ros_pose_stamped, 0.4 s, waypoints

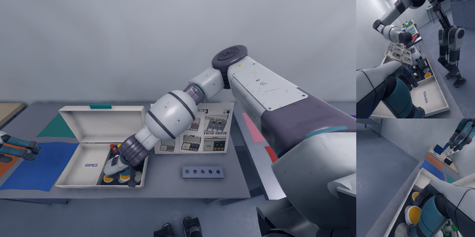R 345 187 70, -1 -4 -100, 24 97 -4, 48, tips 22 23 153, 29 91 155, 6 91 155. L 434 501 255, 0 0 -100, 6 100 0, 58, tips 21 -19 154, 30 -97 155, 6 -97 155. Base. Head -14 50. Camera 131 -19 673, 62 -15 -77, -24 -97 0
right_pose: {position: {x: 0.3452, y: 0.1873, z: 0.0696}, orientation: {x: -0.119, y: -0.993, z: 0.019, w: 0.001}}
right_gripper: {position: 0.0482}
right_thumb: {thumb_x: 0.0223, thumb_y: 0.0227, thumb_z: 0.1533}
right_index: {index_x: 0.0294, index_y: 0.0914, index_z: 0.1546}
right_middle: {middle_x: 0.0064, middle_y: 0.0911, middle_z: 0.1550}
left_pose: {position: {x: 0.4338, y: 0.5012, z: 0.2549}, orientation: {x: -0.032, y: -0.999, z: -0.001, w: 0.000}}
left_gripper: {position: 0.0584}
left_thumb: {thumb_x: 0.0214, thumb_y: -0.0186, thumb_z: 0.1536}
left_index: {index_x: 0.0302, index_y: -0.0974, index_z: 0.1549}
left_middle: {middle_x: 0.0059, middle_y: -0.0973, middle_z: 0.1546}
base: {forward: 0.0000, left: 0.0000, turn_left: 0.000}
head: {pan: -0.244, tilt: 0.873}

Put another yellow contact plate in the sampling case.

right_pose: {position: {x: 0.3446, y: 0.1865, z: 0.0669}, orientation: {x: -0.119, y: -0.993, z: 0.014, w: 0.001}}
right_gripper: {position: 0.0333}
right_thumb: {thumb_x: 0.0233, thumb_y: 0.0335, thumb_z: 0.1520}
right_index: {index_x: 0.0294, index_y: 0.0840, index_z: 0.1535}
right_middle: {middle_x: 0.0067, middle_y: 0.0879, middle_z: 0.1544}
left_pose: {position: {x: 0.4336, y: 0.5011, z: 0.2546}, orientation: {x: -0.032, y: -0.999, z: -0.001, w: 0.000}}
left_gripper: {position: 0.0582}
left_thumb: {thumb_x: 0.0213, thumb_y: -0.0187, thumb_z: 0.1536}
left_middle: {middle_x: 0.0060, middle_y: -0.0972, middle_z: 0.1546}
base: {forward: 0.0000, left: 0.0002, turn_left: 0.000}
head: {pan: -0.245, tilt: 0.873}
